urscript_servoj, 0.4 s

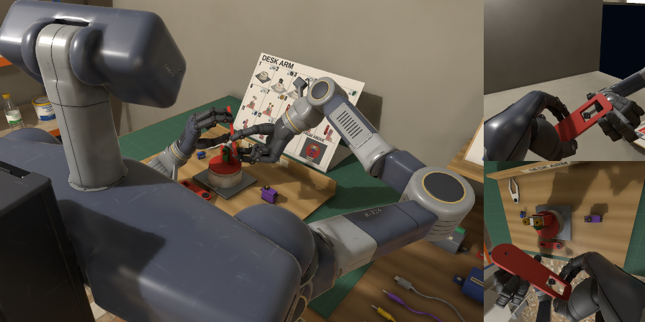R joints 36 99 -78 81 136 -80 101, 443 8 222, -48 86 -16, 27 -3 -96, 32, tips 15 24 124, 23 71 125, 6 70 125, -10 43 56, -22 42 51. L joints 52 30 -67 96 -12 47 48, 494 57 237, 58 -79 19, 28 -3 -96, 38, tips 15 -19 124, 24 -73 125, 7 -73 125, -10 -40 66, -21 -39 60. Torso joints 458. Base. Camera -221 -310 657, 76 35 -55, 43 -90 3
servoj([0.6299, 1.7332, -1.3690, 1.4117, 2.3812, -1.3956, 1.7663]) # right
rq_move(171) # right
set_thumb([0.015, 0.024, 0.124]) # right
set_index([0.023, 0.071, 0.125]) # right
set_middle([0.006, 0.070, 0.125]) # right
set_ring([-0.010, 0.043, 0.056]) # right
set_little([-0.022, 0.042, 0.051]) # right
servoj([0.9074, 0.5249, -1.1644, 1.6707, -0.2050, 0.8285, 0.8340]) # left
rq_move(153) # left
set_thumb([0.015, -0.019, 0.124]) # left
set_index([0.024, -0.073, 0.125]) # left
set_middle([0.007, -0.073, 0.125]) # left
set_ring([-0.010, -0.040, 0.066]) # left
set_little([-0.021, -0.039, 0.060]) # left
set_torso([0.458])
set_base([0.000, 0.000, 0.0000])

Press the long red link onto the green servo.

rq_move(211) # right
set_thumb([0.016, 0.041, 0.120]) # right
set_index([0.023, 0.063, 0.123]) # right
set_middle([0.006, 0.062, 0.122]) # right
set_little([-0.021, 0.042, 0.051]) # right
rq_move(198) # left
set_thumb([0.016, -0.030, 0.122]) # left
set_index([0.024, -0.068, 0.125]) # left
set_middle([0.007, -0.068, 0.124]) # left
set_ring([-0.010, -0.040, 0.064]) # left
set_little([-0.021, -0.039, 0.058]) # left
set_base([0.000, 0.000, -0.0001])
